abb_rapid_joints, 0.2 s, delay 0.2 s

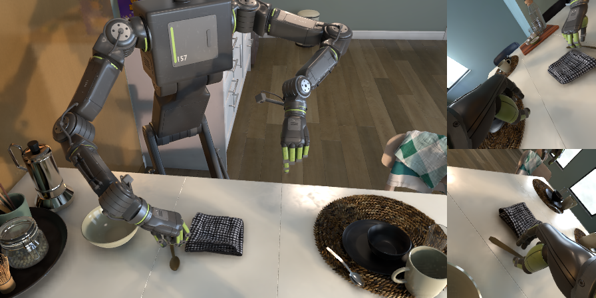R joints 38 43 -41 69 89 -70 -72, 503 -276 37, 0 0 -100, 25 97 0, 24, tips 15 27 124, 23 66 125, 6 66 125, -10 40 66, -21 39 59. L joints 75 46 -94 109 -138 41 -133, 511 87 165, 15 -11 -98, -80 58 -18, 13, tips 15 -27 125, 15 -67 126, 6 -43 75, -10 -41 66, -21 -39 60. Torso joints 447. Camera 1182 -425 814, -74 35 -58, 45 89 -4
T_ROB_R: MoveAbsJ [38.3,42.7,-41.2,68.8,89.4,-69.6,-72.0], vmax, fine, tool0;
T_ROB_R: g_MoveTo 24.4;
T_ROB_R: Set_thumb [15.0,27.0,124.4];
T_ROB_R: Set_index [23.4,66.2,125.3];
T_ROB_R: Set_middle [6.3,66.5,125.0];
T_ROB_R: Set_ring [-10.1,39.7,65.8];
T_ROB_R: Set_little [-21.1,39.0,59.4];
T_ROB_L: MoveAbsJ [75.1,46.0,-93.6,109.4,-137.7,41.2,-133.4], vmax, fine, tool0;
T_ROB_L: g_MoveTo 13.2;
T_ROB_L: Set_thumb [14.9,-26.9,124.8];
T_ROB_L: Set_index [14.9,-66.7,125.6];
T_ROB_L: Set_middle [6.5,-43.5,74.5];
T_ROB_L: Set_ring [-9.6,-40.6,65.6];
T_ROB_L: Set_little [-21.3,-39.2,59.7];
Set_torso [447.2];

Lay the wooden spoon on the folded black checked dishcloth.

T_ROB_R: MoveAbsJ [37.7,40.9,-41.4,65.3,89.1,-68.4,-74.8], vmax, fine, tool0;
T_ROB_R: g_MoveTo 24.0;
T_ROB_R: Set_index [23.7,65.9,125.8];
T_ROB_R: Set_middle [6.1,66.7,125.2];
T_ROB_R: Set_ring [-10.1,39.9,65.4];
T_ROB_R: Set_little [-20.7,38.9,59.5];
T_ROB_L: g_MoveTo 13.1;
T_ROB_L: Set_index [14.6,-66.7,125.5];
T_ROB_L: Set_middle [6.4,-43.1,74.3];
T_ROB_L: Set_ring [-9.6,-40.2,65.7];
T_ROB_L: Set_little [-20.9,-39.2,59.2];
